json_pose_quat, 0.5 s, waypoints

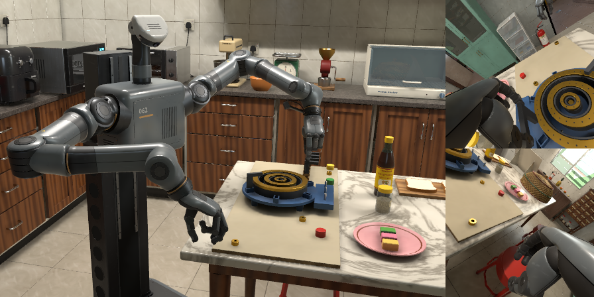R 564 -250 123, 0 0 -100, 71 70 0, 30, tips 17 23 123, 26 70 125, 6 70 124, -13 40 66. L 493 382 179, -1 1 -100, -69 72 1, 31, tips 16 -14 124, 26 -79 125, 6 -45 64, -14 -42 56. Base. Camera 1270 -1042 681, -61 74 -29, 77 64 2
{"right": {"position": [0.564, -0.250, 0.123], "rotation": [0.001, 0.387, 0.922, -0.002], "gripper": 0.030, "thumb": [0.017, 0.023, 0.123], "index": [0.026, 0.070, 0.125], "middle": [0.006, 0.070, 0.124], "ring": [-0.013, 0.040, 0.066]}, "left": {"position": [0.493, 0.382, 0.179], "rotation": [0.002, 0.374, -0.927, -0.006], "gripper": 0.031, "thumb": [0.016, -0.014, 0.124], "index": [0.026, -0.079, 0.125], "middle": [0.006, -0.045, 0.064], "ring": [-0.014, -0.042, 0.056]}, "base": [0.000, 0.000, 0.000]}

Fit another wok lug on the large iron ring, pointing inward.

{"right": {"gripper": 0.031, "thumb": [0.016, 0.023, 0.123], "ring": [-0.013, 0.040, 0.067]}, "left": {"position": [0.516, 0.332, 0.187], "rotation": [0.001, 0.616, -0.788, -0.004], "gripper": 0.015, "thumb": [0.024, -0.049, 0.115], "index": [0.023, -0.045, 0.115], "ring": [-0.013, -0.042, 0.057]}, "base": [0.000, 0.000, 0.001]}
